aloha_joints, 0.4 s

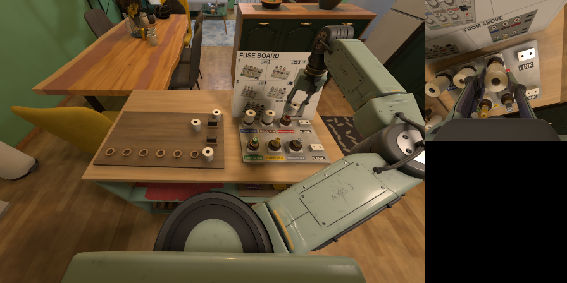R joints 72 102 -84 74 -80 99 -159, 722 -342 132, 0 0 -100, -31 -95 0, 41. Torso joints 597. Base. Head 1 53. Camera 230 1 538, 60 1 -80, 1 -100 0
[1.261, 1.780, -1.461, 1.285, -1.401, 1.735, -2.777, 0.34, 0.597, 0.000, 0.000, 0.000, 0.014, 0.932]

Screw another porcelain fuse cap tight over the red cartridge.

[1.264, 1.769, -1.468, 1.294, -1.408, 1.724, -2.773, 0.29, 0.597, 0.000, 0.000, 0.000, 0.014, 0.931]
